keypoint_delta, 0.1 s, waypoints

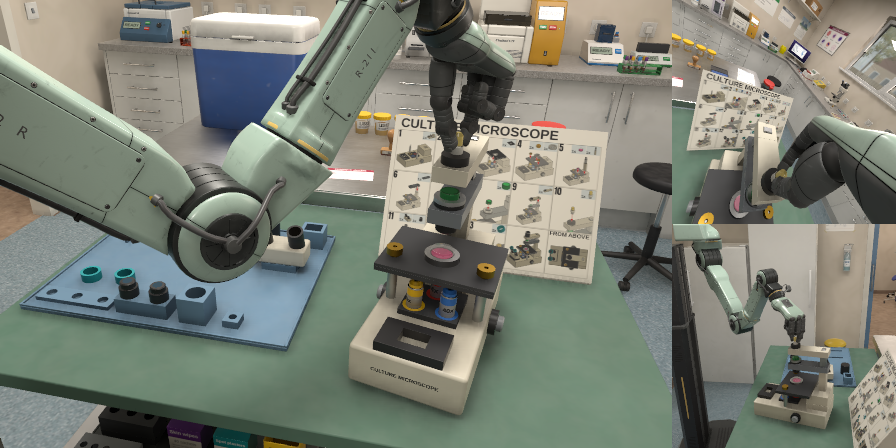R 174 216 704, 3 100 5, 81 -6 58, 1, tips 20 42 148, 21 70 150, 8 54 76, -13 52 68. Camera 561, 1 45 89, 100 -3 0

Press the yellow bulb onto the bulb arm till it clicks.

R500500500504500503497501497t501509498i501491497m500499501r500499500
